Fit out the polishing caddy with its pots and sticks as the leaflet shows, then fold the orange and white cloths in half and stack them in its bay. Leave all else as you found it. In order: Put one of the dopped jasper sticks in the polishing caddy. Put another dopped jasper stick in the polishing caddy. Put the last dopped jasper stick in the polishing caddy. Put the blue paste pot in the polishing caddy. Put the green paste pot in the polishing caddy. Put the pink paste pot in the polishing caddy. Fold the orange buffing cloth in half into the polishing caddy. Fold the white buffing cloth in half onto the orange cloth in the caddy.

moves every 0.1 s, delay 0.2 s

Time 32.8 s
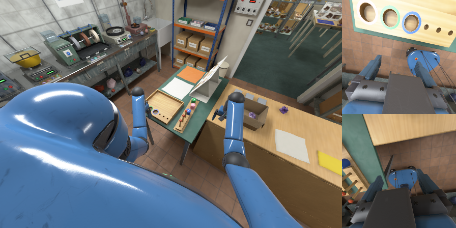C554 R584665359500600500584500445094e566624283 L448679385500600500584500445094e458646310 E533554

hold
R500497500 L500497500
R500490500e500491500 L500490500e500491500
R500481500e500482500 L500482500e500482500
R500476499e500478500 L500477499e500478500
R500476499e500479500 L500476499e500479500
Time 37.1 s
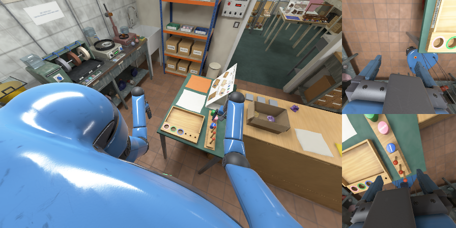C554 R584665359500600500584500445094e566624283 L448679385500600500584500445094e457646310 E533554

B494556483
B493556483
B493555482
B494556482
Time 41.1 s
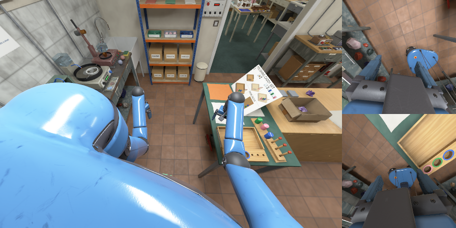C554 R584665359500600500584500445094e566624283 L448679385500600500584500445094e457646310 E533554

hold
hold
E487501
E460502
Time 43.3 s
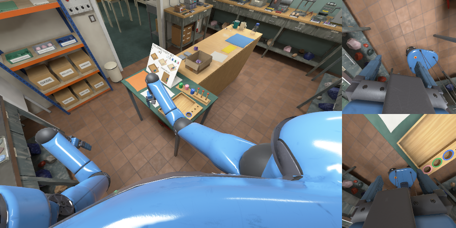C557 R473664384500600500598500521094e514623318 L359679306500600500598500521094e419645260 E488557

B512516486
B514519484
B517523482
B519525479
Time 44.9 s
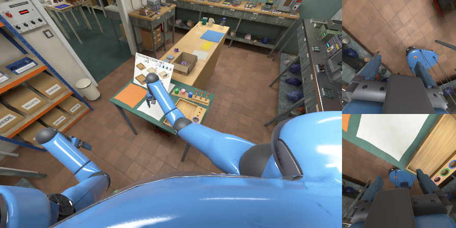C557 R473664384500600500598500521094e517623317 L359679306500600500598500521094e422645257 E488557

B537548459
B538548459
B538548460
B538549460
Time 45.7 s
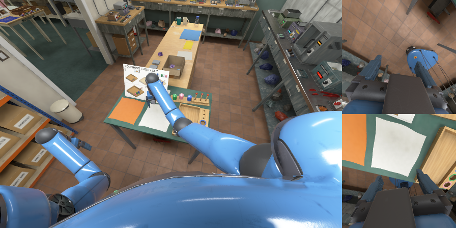C557 R473665384500600500598500521094e517623317 L359679306500600500598500521094e422645257 E488557

B535545462
B534544463
B533542465
B531540466
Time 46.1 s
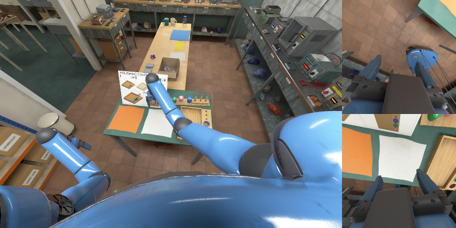C557 R473665384500600500598500521094e515623318 L359679306500600500598500521094e419645260 E488557

B529538467
B528537470
B526535472
B524532473
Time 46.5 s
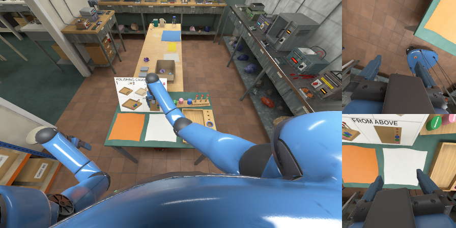C557 R473665384500600500598500521094e515623318 L359679306500600500598500521094e419645259 E488557

B522529475
B520527478
B518524480
B516521482
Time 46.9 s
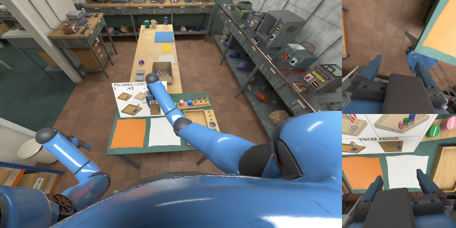C557 R473665384500600500598500521094e515623318 L359679306500600500598500521094e420645259 E488557

B514518485
B511515488
B509512490
B506509493
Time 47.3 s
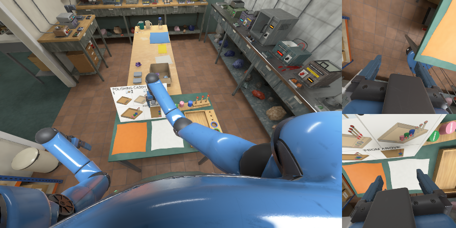C557 R473665384500600500598500521094e516623317 L359679306500600500598500521094e420645259 E488557

B504505496
hold
hold
hold
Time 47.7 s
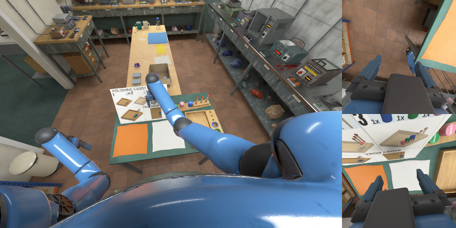C557 R473665384500600500598500521094e515623318 L359679306500600500598500521094e420645259 E488557

R508501502502500500500
R516503506504501500492
R529506510507502501500
R541507514509503501485
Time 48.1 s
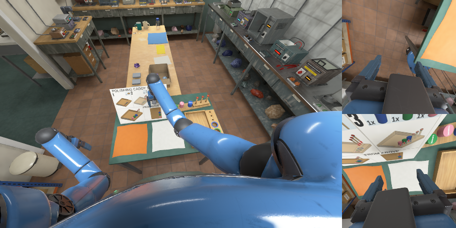C557 R478665386500600504598499520094e517625317 L359679306500600500598500521094e419645260 E488557

R549508516511503501500
R552508517512503501493
R553509517512503501500
R552509518512504501493
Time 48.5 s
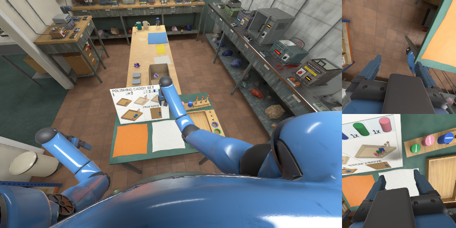C557 R496669392498598519599499516072e528634311 L359679306500600500598500521094e419645259 E488557

R550509518512504500500
R550508517512503500494
R551508517512503501500
R552508517513503501493
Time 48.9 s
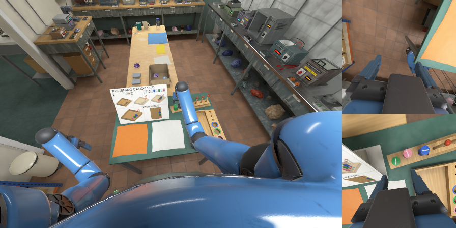C557 R522673401498592538599498510059e539640304 L359679306500600500598500521094e419645259 E488557

R552508517513504501500
R552508517512504501493
R552507518512503500500
R551508517512503500493
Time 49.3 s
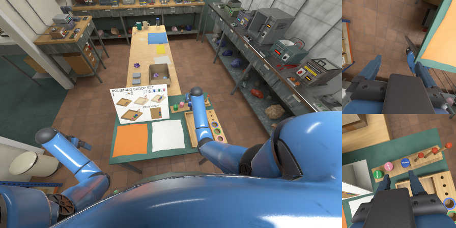C557 R545677409499584555600498504045e547644299 L359679306500600500598500521094e419645260 E488557

R551508517512503501500
R551507517512504501494
R550506516512504501500
R546506515511503501500
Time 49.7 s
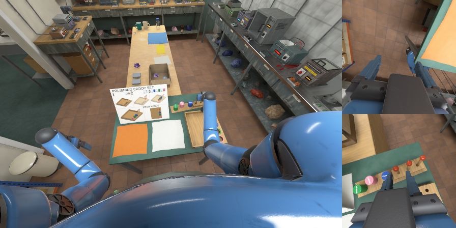C557 R568680417502572569600499499032e554644297 L359679306500600500598500521094e419645259 E488557

R534505511509502500500
R521502507506501500500
R509501503
R502500501500501500497
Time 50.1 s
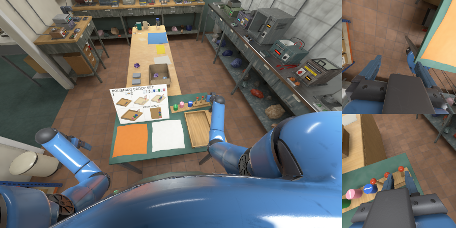C557 R581682421503564577600500496032e559643298 L359679306500600500598500521094e419645259 E488557

R499499500500501500497
hold
hold
hold
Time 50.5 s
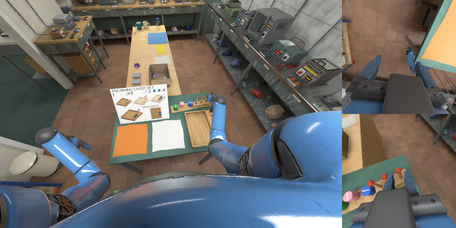C557 R582682421503564577600500496029e559643299 L359679306500600500598500521094e419645260 E488557

R500507502
R500515503
R500524505
R500529507
R500527508
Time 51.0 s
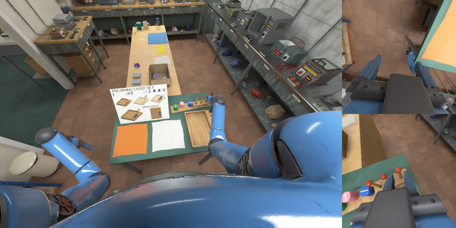C557 R582688423503564577600500496029e560642301 L359679306500600500598500521094e419645260 E488557

R500522510500500500495
R500517511
R500512510500500500494
R501509509
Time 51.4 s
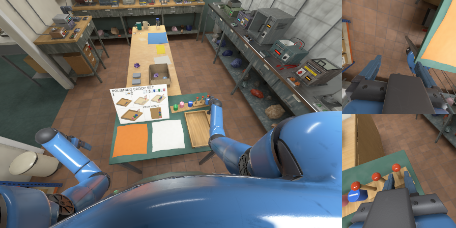C557 R581699427503564577600500496024e561639307 L359679306500600500598500521094e419645259 E488557

R501508508
hold
R500501501
hold
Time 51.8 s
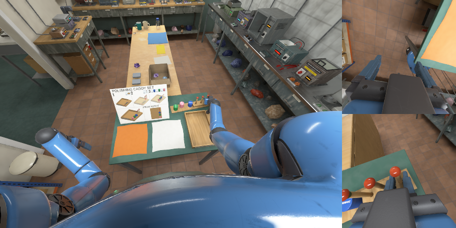C557 R582702430503564577600500496023e562635313 L359679306500600500598500521094e419645259 E488557

R500499499500500500494
hold
R500500500
hold
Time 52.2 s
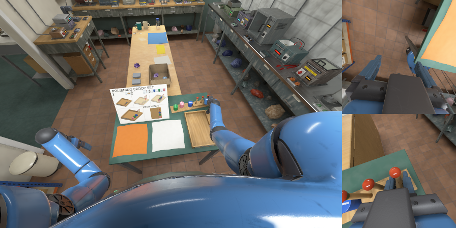C557 R582702430503564577600500496023e562635313 L359679306500600500598500521094e419645260 E488557

R500500500500500500494
hold
R500500499500500500496
hold
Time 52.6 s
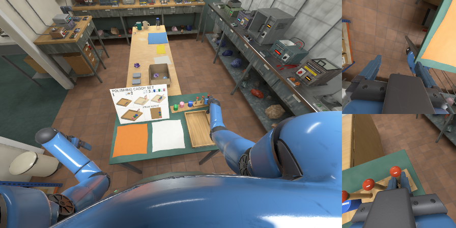C557 R582702430503564577600500496012e562635313 L359679306500600500598500521094e419645259 E488557

R500499500
R500494500
R500487500
R500477500
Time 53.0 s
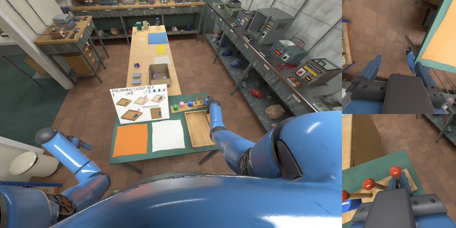C557 R582700430503564577600500496011e562635312 L359679306500600500598500521094e419645259 E488557

R501469497
R503475484
R505485470
R506497461
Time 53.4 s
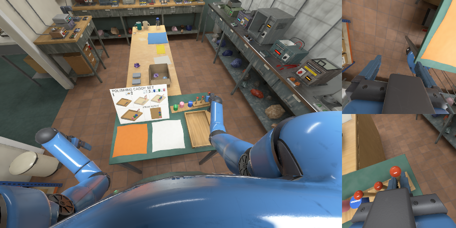C557 R583690425503564576600500496011e561639306 L359679306500600500598500521094e419645259 E488557

R507506457
R507509459
R505508464
R504506474
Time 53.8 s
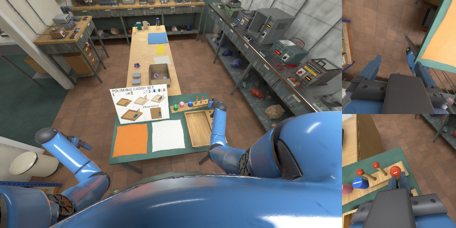C557 R585692408503564577600500496011e558647289 L359679306500600500598500521094e419645260 E488557

R502504484
R502502493
hold
R500500500
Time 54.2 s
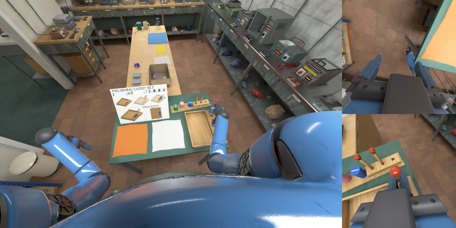C557 R587693401503564577600500496011e557649281 L359679306500600500598500521094e419645260 E488557

hold
hold
R499501497
R498503495
R498507497
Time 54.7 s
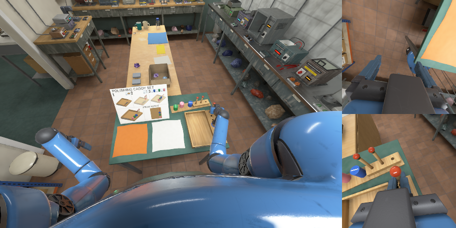C557 R586694401503564577600500496011e557649281 L359679306500600500598500521094e419645259 E488557

R499511499
R500513500
R500514500
R500512500
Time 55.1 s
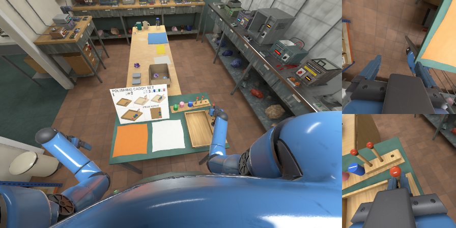C557 R586699400503564577600500496011e556649281 L359679306500600500598500521094e419645260 E488557

R500509499
R500505499
hold
hold
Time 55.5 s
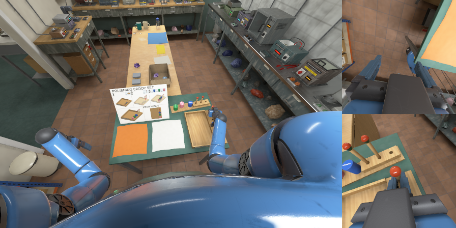C557 R586702400503564577600500496011e557649281 L359679306500600500598500521094e419645260 E488557

R500500500500500500518
hold
hold
hold
hold
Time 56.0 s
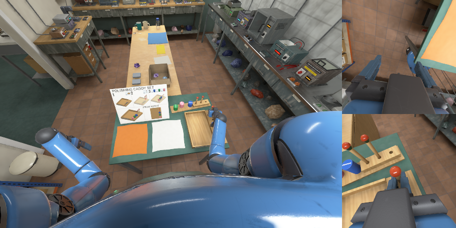C557 R586702400503564577600500496027e557649281 L359679306500600500598500521094e419645260 E488557

hold
R500496500
R500490500
R500480500
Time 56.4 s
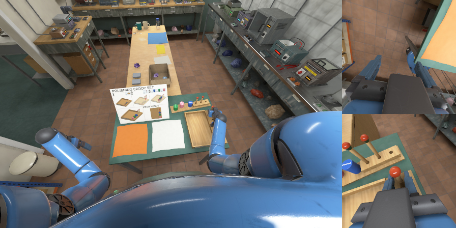C557 R586702400503564577600500496029e557649281 L359679306500600500598500521094e419645260 E488557

R500468500
R500459500
R500453500
R491461506
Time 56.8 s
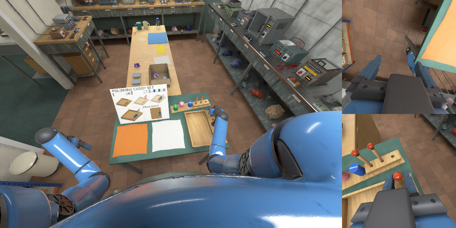C557 R586689400503564577600500496029e556649280 L359679306500600500598500521094e419645259 E488557

R475480515
R464495522
R459504525
R459508524
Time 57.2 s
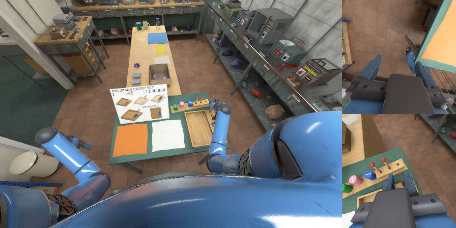C557 R578678404503564577600500496029e555649284 L359679306500600500598500521094e419645260 E488557

R462508522
R470506518
R480504511
R490502506
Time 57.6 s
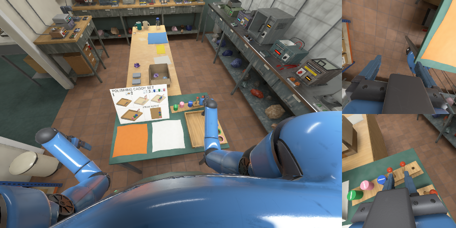C557 R560682415504564577600500495029e552647290 L359679306500600500598500521094e419645259 E488557

R497501502
hold
hold
R500506500
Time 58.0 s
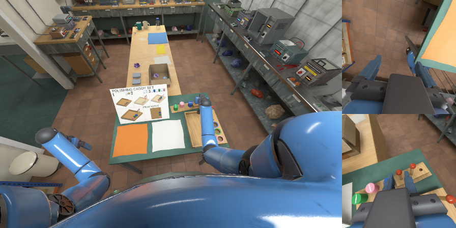C557 R557682417503564577600500496029e551646292 L359679306500600500598500521094e419645260 E488557

R500514500
R500523502
R500529503500500500497
R500527506
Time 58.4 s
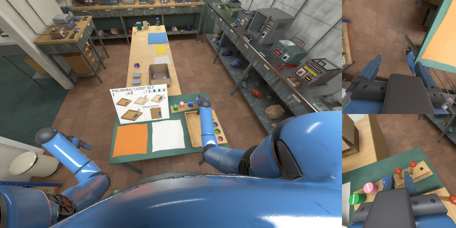C557 R557690418503564577600500496029e551646293 L359679306500600500598500521094e419645260 E488557

R500522508500500500495
R500517510
R500512510
R500509509
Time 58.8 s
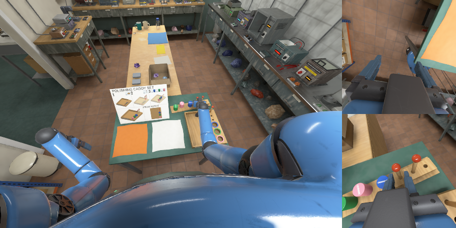C557 R557699421503564577600500496024e551644298 L359679306500600500598500521094e419645259 E488557

R500507507
R500504504
hold
R500500499500500500497
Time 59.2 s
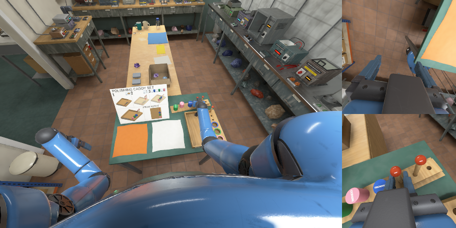C557 R557702424503564577600500496024e552642302 L359679306500600500598500521094e419645259 E488557

R500500499500500500494
hold
hold
R501499500500500500494
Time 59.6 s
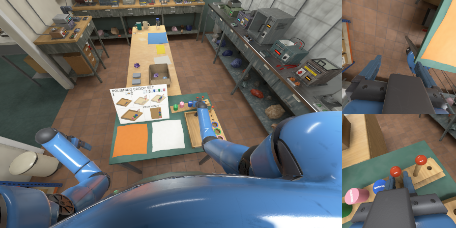C557 R557702424503564577600500496019e552642302 L359679306500600500598500521094e419645260 E488557

hold
R500500500500500500496
hold
hold
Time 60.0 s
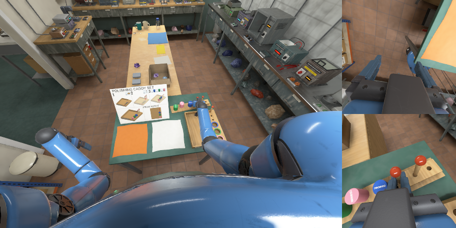C557 R557702424503564577600500496011e552642302 L359679306500600500598500521094e419645260 E488557

R500499500
R500494500500500500497
R500487500500500500497
R500476499500500500497
R502468496500500500504
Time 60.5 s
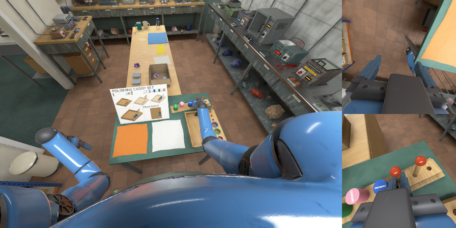C557 R557700424503564577600500496011e552642301 L359679306500600500598500521094e419645259 E488557

R508472484
R514483470
R518494461
R519500457
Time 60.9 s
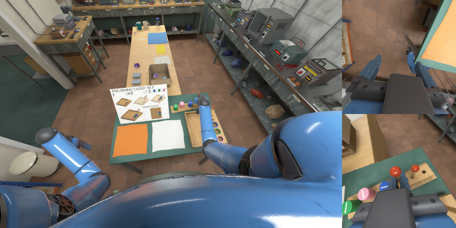C557 R561688417503564577600500496011e552646292 L359679306500600500598500521094e419645259 E488557

R520503456
R521504457
R523505459
R527506464
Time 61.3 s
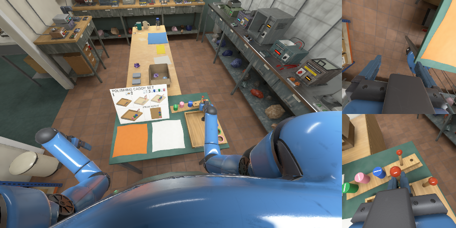C557 R569689398503564577600500496011e552650274 L359679306500600500598500521094e419645260 E488557

R532508480
R535509496
R528507505
R516505506
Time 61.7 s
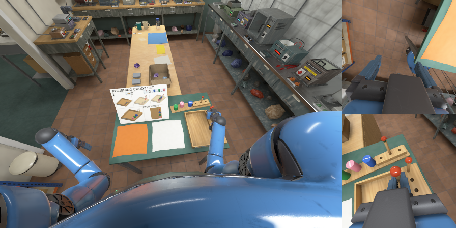C557 R583692389503564577600500496011e552651269 L359679306500600500598500521094e419645260 E488557

R507502503
R502500500
hold
hold
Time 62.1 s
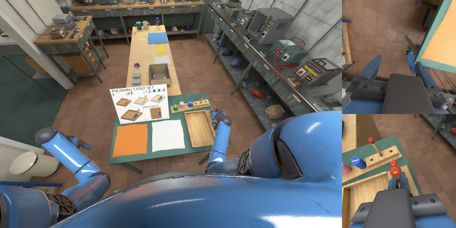C557 R587693390503564577600500496011e553651271 L359679306500600500598500521094e419645259 E488557

R500504501
R500509502
R500513502
R500515501
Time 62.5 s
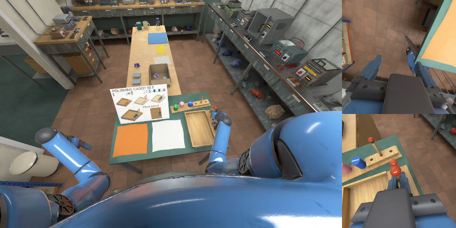C557 R587695390503564577600500496011e554651272 L359679306500600500598500521094e419645260 E488557

R500513499
R500511499500500500504
R500507499500500500504
hold
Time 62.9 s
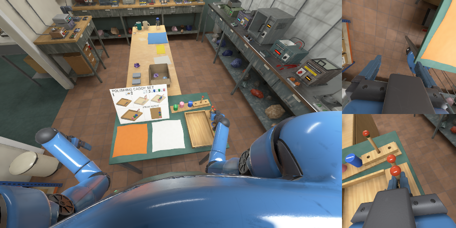C557 R587701390503564577600500496011e554650273 L359679306500600500598500521094e419645260 E488557

hold
hold
hold
hold
R500501500499500500519
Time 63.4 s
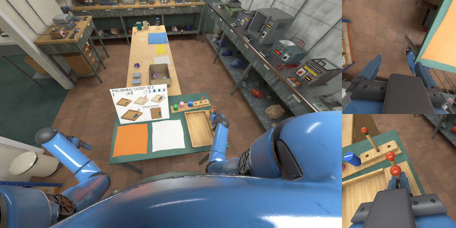C557 R587702391503564577600500496011e554650273 L359679306500600500598500521094e419645260 E488557

hold
hold
hold
R500496500
